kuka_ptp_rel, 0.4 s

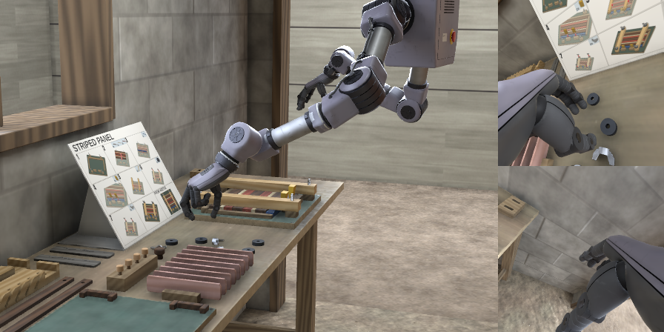R joints 6 20 122 17 -90 10, 480 -339 237, 0 0 -100, 100 0 0, 96, tips 15 -12 123, 26 105 124, 5 106 125, -16 106 122, -40 102 103. L joints -23 58 82 29 -34 53, 356 681 82, 0 -1 -100, -79 -61 0, 41, tips 15 -19 124, 23 -75 126, 5 -75 125, -11 -40 66, -27 -38 59. Torso joints 582. Base. Camera -630 2303 597, 46 -87 -20, -88 -47 1

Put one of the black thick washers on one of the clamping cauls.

R: PTP_REL {A1 0.02, A2 -0.14, A3 -0.01, A4 -0.10, A5 -0.02, A6 -0.06}
L: PTP_REL {A1 4.32, A2 -4.27, A3 -4.64, A4 -0.40, A5 0.33, A6 -5.02}
L: GRIP(40.8)
